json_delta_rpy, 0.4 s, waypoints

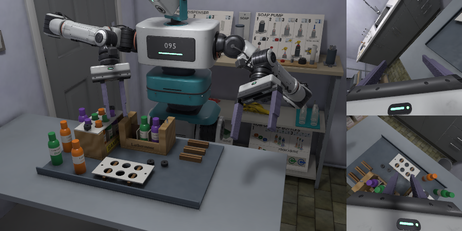R 498 -76 1035, 42 27 -86, 53 -85 -1, 42. L 526 374 1054, 82 0 -57, -37 -76 -53, 128. Base. Camera 1412 439 1541, -85 -29 -45, -31 95 -2

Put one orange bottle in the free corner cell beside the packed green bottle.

{"right": {"position": {"x": 103.1, "y": -103.0, "z": -23.2}, "rotation": {"roll": -0.8, "pitch": 0.0, "yaw": -24.8}}, "left": {"position": {"x": 0.0, "y": 0.0, "z": 0.1}}, "base": {"forward": -0.1, "left": 0.0, "turn_left": 0.0}}
